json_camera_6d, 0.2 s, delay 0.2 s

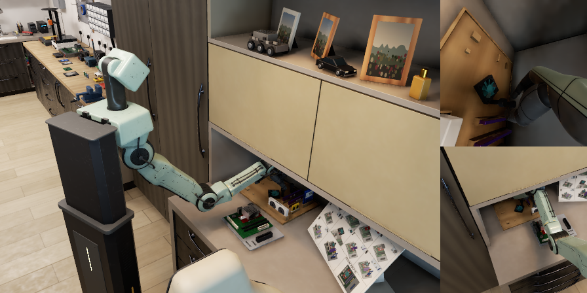R 326 195 1891, 57 70 43, -9 -47 88, 17, tips 19 31 148, 20 82 150, 8 52 90, -13 48 80. Base. Camera 1148, 1 -88 -47
{"arm": {"position": [0.326, 0.195, 1.891], "rotation": [-0.819, 0.536, 0.206, -0.088, -0.472, 0.877], "gripper": 0.017, "thumb": [0.019, 0.031, 0.148], "index": [0.020, 0.082, 0.150], "middle": [0.008, 0.052, 0.090], "ring": [-0.013, 0.048, 0.080]}, "base": [0.000, 0.000, 0.000]}

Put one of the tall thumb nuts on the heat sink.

{"arm": {"position": [0.325, 0.201, 1.896], "rotation": [-0.819, 0.536, 0.206, -0.088, -0.472, 0.877], "gripper": 0.017, "thumb": [0.019, 0.031, 0.149], "index": [0.020, 0.082, 0.150], "middle": [0.007, 0.052, 0.089], "ring": [-0.013, 0.049, 0.080]}, "base": [0.000, 0.000, 0.000]}
